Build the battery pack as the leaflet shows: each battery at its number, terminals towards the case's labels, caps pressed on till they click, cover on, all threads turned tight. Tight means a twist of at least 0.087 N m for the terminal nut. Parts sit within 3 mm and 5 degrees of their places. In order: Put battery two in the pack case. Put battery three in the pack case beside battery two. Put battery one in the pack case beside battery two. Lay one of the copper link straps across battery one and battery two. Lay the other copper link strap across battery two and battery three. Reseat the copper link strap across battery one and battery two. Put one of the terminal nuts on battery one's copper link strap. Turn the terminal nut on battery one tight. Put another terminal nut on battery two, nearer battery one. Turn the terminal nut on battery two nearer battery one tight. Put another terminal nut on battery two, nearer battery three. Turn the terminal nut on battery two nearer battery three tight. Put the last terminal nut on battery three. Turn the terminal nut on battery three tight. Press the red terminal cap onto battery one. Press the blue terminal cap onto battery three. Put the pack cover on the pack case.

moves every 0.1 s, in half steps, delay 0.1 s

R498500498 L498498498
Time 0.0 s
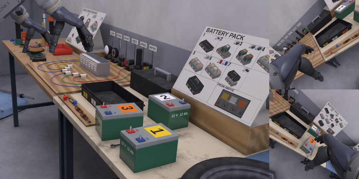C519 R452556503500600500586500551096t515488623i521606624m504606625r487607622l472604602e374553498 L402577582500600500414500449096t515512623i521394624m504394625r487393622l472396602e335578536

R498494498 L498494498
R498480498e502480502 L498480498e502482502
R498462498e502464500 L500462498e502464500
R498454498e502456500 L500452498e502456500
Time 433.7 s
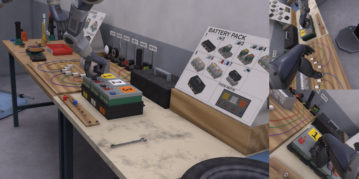C519 R462608589500600500582500558000t517535606i519556609m507545563r490543556l478542551e467510517 L401571656481597518430474566085t515503624i521403625m504403625r488402622l473406607e320533666

R494502497500594500500e478562559
R494502499500594500500
R494502499500592500500e472548558
R494502499500592500500e471532564
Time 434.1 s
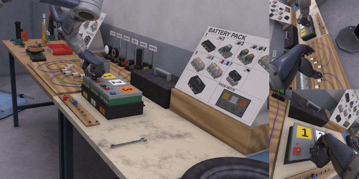C519 R461608589500600500600500490000t517535606i519556608m507545563r490543556l478542551e462524527 L401571657481597518430474566085t515503624i521403625m504403625r488402622l473406607e320532666

R494502501498588500500
R496502499500554500500
R496502499500518500500e494502513
hold
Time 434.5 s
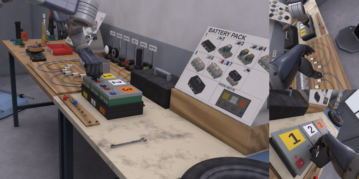C519 R460608589500600500578500437000t517535605i519556608m507545563r490543556l478542551e457530536 L401571657481597518430474566085t515503624i521403625m504403625r488402622l473406607e320532666

hold
Rt501503499i501495496
Rt500501500i500498499
Rt500499500i500501500
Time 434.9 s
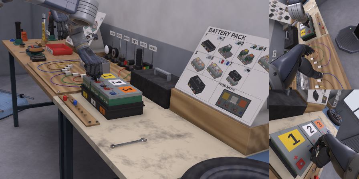C519 R460608589500600499577500436000t518535605i519556608m507545563r490543556l478542551e457529537 L401571657481597518430474566085t515503624i521403625m504403625r488402622l473406607e320532666

Rt500497500i500502500
Rt500496501i500504500
Rt500495500i500505500
Rt500498500i499507500m500499505r500500503l500498504
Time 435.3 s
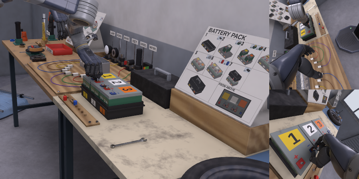C519 R460608589500600499577500436004t518532606i519558608m507545563r490543556l478542551e457529537 L401571657481597518430474566085t515503624i521403625m504403625r488402622l473406607e320532666

Rt500499500i499507500m500498507r500499504l500499503
R502498498500494500500t500500501i499507501m500498508r500498507l501498506
R503494496502458500500i499505501m500500506r500499504l500500503
R503490496502420500500m500501504r500500504l500500503e527464458
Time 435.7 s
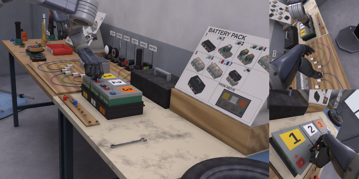C519 R460608589500600499581500441009t518530606i518566608m507542571r490541561l478540555e457529537 L401571657481597518430474566085t515503624i521403625m504403625r488402622l473406607e320532666

R503490496500404500500i500498500r500500502l500500502e530452450
R502494498500400500500i500497500r500500502e529446444
R500496498502400500500m500500501r500500502
R500498498502400500500i500498500r500500502l500500501e520442438
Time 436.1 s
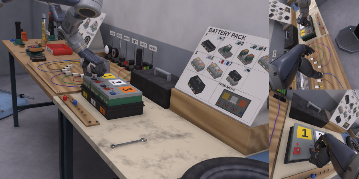C519 R461607589500600499599500511009t518530607i517565608m507544573r490541564l478540558e463520527 L401571657481597518430474566085t515503624i521403625m504403625r488402622l473406607e320532666

R500498498502400500500e513454431
R500498500502400500500r500499501e508468424
R500498500502400502500l501499501e503468444
R502498500502400500500
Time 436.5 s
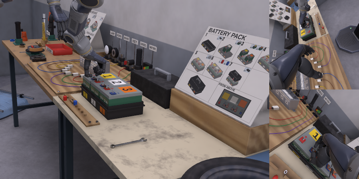C519 R461607589500600499564501577008t518530607i518564608m507543574r490540566l478540559e467510512 L401572657481597518430474566085t515503624i521403625m504403625r488402622l473406607e320532666

R504496503502402500500
R503496507502402500500
R502494511504404501500e491458565
R499496506502408502500e496500538
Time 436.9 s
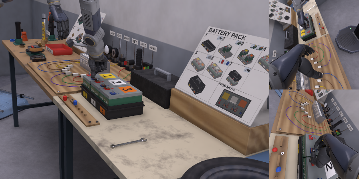C519 R461607590501600501494500600008t518530607i518564608m507543574r490540566l479539560e466494517 L401571657481597518430474566085t515503624i521403625m504403625r488402622l473406607e320532666

R498500498498406502500e500532522
R498498500500402500500e504562515
R498498498500400500500e499578516 Le502498502
R498500498500400500500e492584535
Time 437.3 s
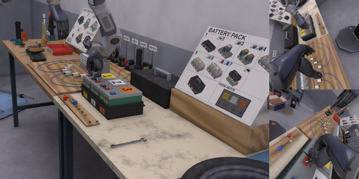C519 R461606591500600501428500570008t518530606i518564608m507543574r490540566l479539560e466500522 L401571657481597518430474566085t515503624i521403625m504403625r488402622l473406607e320532666

R496502499498402500500e482574560
R496502499498402500500
R494506499498400500500
R494508499500402500500
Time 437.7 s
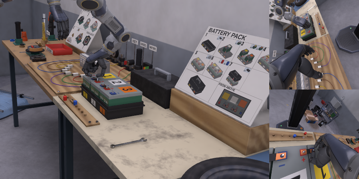C519 R461607590500600500400500501008t518530606i518564608m507543574r490540566l479539560e463514533 L401571657481597518430474566085t515503624i521403625m504403625r488402622l473406607e320532666

R494504499500434502500
R496500499500474500500
hold
R498498498500500500500
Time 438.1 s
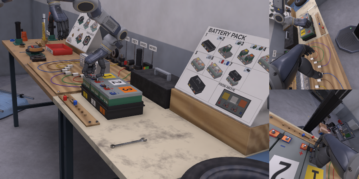C519 R460608590500600500407500463008t518530606i518564608m507543574r490540566l479539560e456517546 L401571657481597518430474566085t515503624i521403625m504403625r488402622l473406607e320532666

hold
hold
Rt500502500i501497500
Rt500505500i501495500
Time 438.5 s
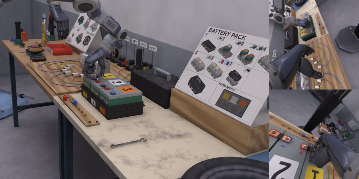C519 R460608590500600500407500463008t518530607i518564608m507543574r490540566l479539560e456517546 L401571657481597518430474566085t515503624i521403625m504403625r488402622l473406607e320532666

Ri501495500
Ri500495500
Ri500495500
Rt500501500i500495500
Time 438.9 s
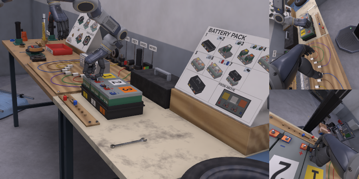C519 R460608590500600500407500463001t518535607i518558608m507543574r490540566l479539560e456517546 L401571657481597518430474566085t515503624i521403625m504403625r488402622l473406607e320532666

Rt500498499i500499499
Rt500500498i501497497m500500499r500500499l500500499
Rt500503497i501496496m500500497r500500497l500500497
Rt500505498i501494497l501500497
Rm500500497r500500497
Ri501493497m500500497r500500497l501501497
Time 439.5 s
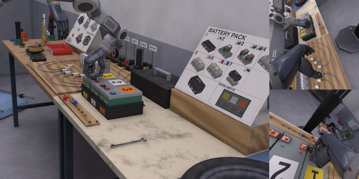C519 R460608590500600500407500463000t518535605i519556607m507544572r490540564l479539557e456517546 L401571657481597518430474566085t515503624i521403625m504403625r488402622l473406607e320532666

R500500498500502500500t501505498m500500497r500500497
R500500498500534500500m500500497r500500497
R500502498500576500500m500500497r500500497l500500498
R502502498502596500500
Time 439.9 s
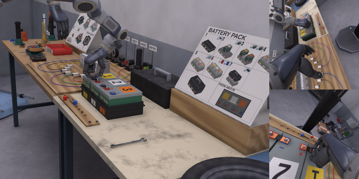C519 R460608591500600499404500473000t518535606i519556608m507544568r490540561l479540554e457517544 L401571657481597518430474566085t515503624i521403625m504403625r488402622l473406607e320532666

R503500496502600500500m500500497r500501497l500500498
R503500496500602500500
R503502496500602500500
R503500496500602500500m500501498r499501499l500501499
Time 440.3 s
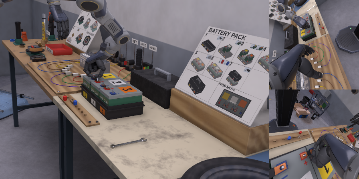C519 R461608591500600500411500545000t518535606i519556608m507544565r491541558l479540552e465514523 L401571657481597518430474566085t515503624i521403625m504403625r488402622l473406607e320532666

R501500494500602500500
R501500494502602500500
R499502496502600500500r500502499l500501499
R497500493500578500500
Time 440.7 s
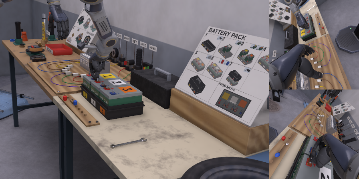C519 R461608591500600500467500594000t518535606i519556608m507545563r490541557l479541551e467505510 L401571657481597518430474566085t515503624i521403625m504403625r488402622l473406607e320532666

R497500495500552500500
R497500495500540500500
R497500495500536500500e496488524
R497500495500534500500
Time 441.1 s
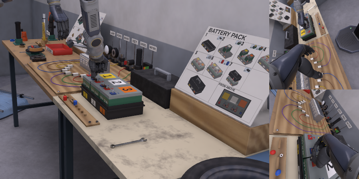C519 R461608590500600500513500599000t517535606i519556608m507545563r490543556l478542551e466494519 L401571657481597518430474566085t515503624i521403625m504403625r488402622l473406607e320532666

R497500495500538500500e497502520
R496500497500562500500e499516516
R496500497500586500500e504554499
R497502495500598500500e506598477
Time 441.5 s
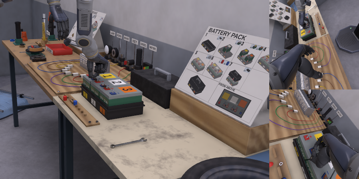C519 R462608590500600500547500588000t517535606i519555608m507545563r490543556l478542551e466495522 L401571657481597518430474566085t515503624i521403625m504403625r488402622l473406607e320532667

R495502495500600500500e499616484
R495502495498600502500
R494502497500600500500
R494502499500602498500e474562563
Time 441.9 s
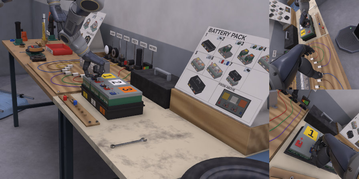C519 R461608589500600500594501533000t518535606i519555608m507545563r490543556l478542551e465515520 L401571657481597518430474566085t515503624i521403625m504403625r488402622l473406607e320532667

R494502499500602500500
R494502499500602500500e467544564
R494502499500594500500e470528560
R494502501500558498500
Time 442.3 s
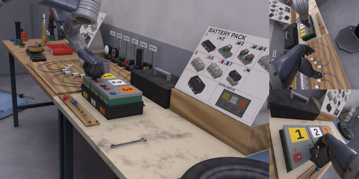C519 R461608589499600500587500450000t518535606i519555608m507545563r490543556l478542551e458528536 L401571657481597518430474566085t515503624i521403625m504403625r488402622l473406607e320532666

hold
R496502499502504500500
hold
Rt500504498i501495497
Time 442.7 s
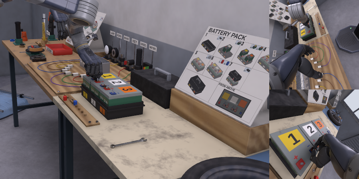C519 R460608589500600499577500436000t518535606i519556608m507545563r490543556l478542551e457529537 L401571657481597518430474566085t515503624i521403625m504403625r488402622l473406607e320532666

Rt500501499i501498499
Rt500499500i500501500
Rt500497500i500502500
Rt500496501i499504500
R500500500t500495501i499505500
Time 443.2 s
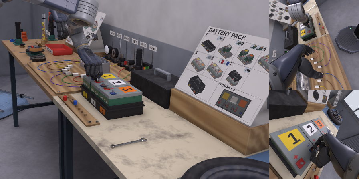C519 R460608589499600500577500436002t518534605i519557608m507545563r490543556l478542551e457529537 L401571657481597518430474566085t515503624i521403625m504403625r488402622l473406607e320532666

Rt500498500i499507500m500499505r500498504l500498504
Ri499507500m500498507r500499504l500499503
R503498496500492498500t499500500i499506501m499499509r500498507l501498506
R503494496500456498500i499504501l500499503
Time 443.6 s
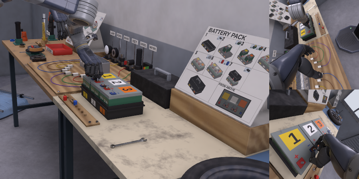C519 R460608589500600500578500437008t518531606i518564607m507543568r490542559l478540554e457529537 L401571657481597518430474566085t515503624i521403625m504403625r488402622l473406607e320532666

R502490498502418500500m500501504r500500504l500500502e529460460
R502490498502402500500i500499500r500500502l500500502e532448451
R503492496500398500500i500497500r500500502e529444444
R500496498500398500500m500500501e524446441
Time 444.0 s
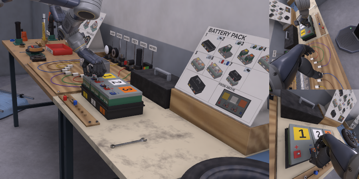C519 R461607589500600500600500493010t517530606i517566608m507544573r490541564l478540557e462522530 L401571657481597518430474566085t515503624i521403625m504403625r488402622l473406607e320532666

R500498498500398500500r500500502l500500502
R500498498500398502500i500499500e513462423
R500498500502400502500e507472420
R502500500502400500500
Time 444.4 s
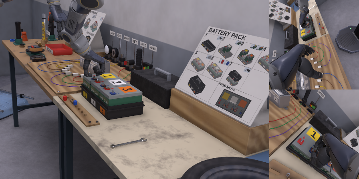C519 R461607589500600498576501565008t517530606i518564608m507543574r490541566l478539559e467511515 L401571657481597518430474566085t515503624i521403625m504403625r488402622l473406607e320532666

R504498501502398500500l501500500
R501496504504398501500
R501496508504400501500
R501496506502410502500e492466563
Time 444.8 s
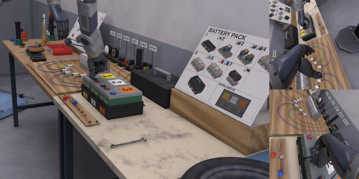C519 R461607590501600500508500600008t517531606i518564608m507543574r490541566l479539559e467498513 L401571656481597518430474566085t515503624i521403625m504403625r488402622l473406607e320532666

R501494504500420502500e497504532
R498498498500420500500e502532512
R498498500500410500500e503554509
R498500500500402500500e499576518 Le506500501
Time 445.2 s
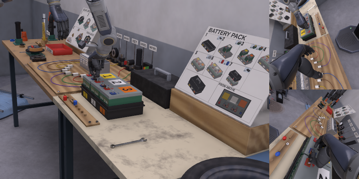C519 R461606591500600501446500584008t517530606i518563608m507543574r490541566l479539559e466496521 L401571657481597518430474566085t515503624i521403625m504403625r488402622l473406607e320532666

R498500498500398500500e493584531
R496502497498398500500e482572558
R496504497498400500500
R494504501498398500500e461544599
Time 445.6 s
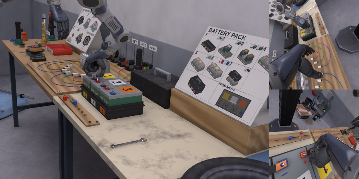C519 R461607590501600500403501522008t517530606i518563608m507543574r490541566l479539559e465511527 L401571657481597518430474566085t515503624i521403625m504403625r488402622l473406607e320532666

R494504501500396500500
R492506499500414502500
R494502499500454502500
R496500499500486500500
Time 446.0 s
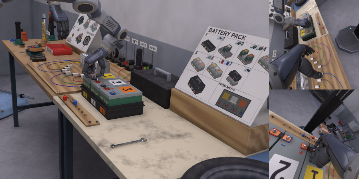C519 R460608590499600500410499457008t517530606i518563608m507543574r490541566l479539559e456518546 L401571657481597518430474566085t515503624i521403625m504403625r488402622l473406607e320532666

hold
hold
Rt500505500i500495500
hold
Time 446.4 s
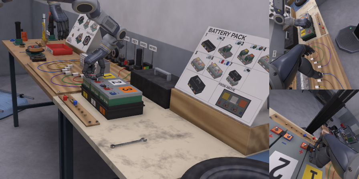C519 R460608590500600500411500455008t517531606i518563608m507543574r490541566l479539559e455518548 L401571657481597518430474566085t515503624i521403625m504403625r488402622l473406607e320532666

R498498498i500495500
Ri501495500
Ri501495500
Rt500496500i501495500
